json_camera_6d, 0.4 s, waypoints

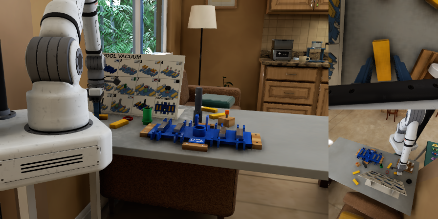R -284 23 1245, -2 97 24, 9 24 -97, 41. Base. Camera 1169, 2 -97 -24
{"arm": {"position": [-0.284, 0.023, 1.245], "rotation": [0.996, -0.004, 0.092, 0.090, 0.243, -0.966], "gripper": 0.041}, "base": [0.000, 0.000, 0.000]}

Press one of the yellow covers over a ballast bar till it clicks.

{"arm": {"position": [-0.284, 0.025, 1.246], "rotation": [0.996, 0.000, 0.093, 0.090, 0.251, -0.964], "gripper": 0.041}, "base": [0.000, 0.000, 0.000]}
